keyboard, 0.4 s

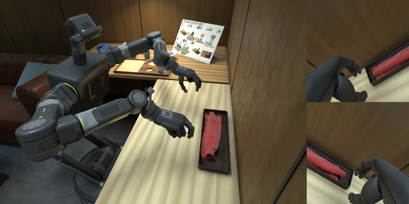R 72 543 523, 31 95 -4, 92 -31 -26, 44, tips 15 17 125, 24 76 125, 6 77 125, -10 40 66, -22 39 60. L 160 543 838, 29 95 -13, -91 31 26, 44, tips 15 -17 125, 24 -76 126, 6 -77 125, -10 -40 66, -22 -39 59. Base. Camera 696, -4 59 81, 100 7 0

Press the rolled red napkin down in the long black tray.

R> d7 f3 w8 i1 j1 z10 thumb 0 -8 0 index 0 8 0 middle 0 7 0 L> d5 f4 s6 j2 z10 thumb 0 7 1 index 0 -9 0 middle 0 -7 0
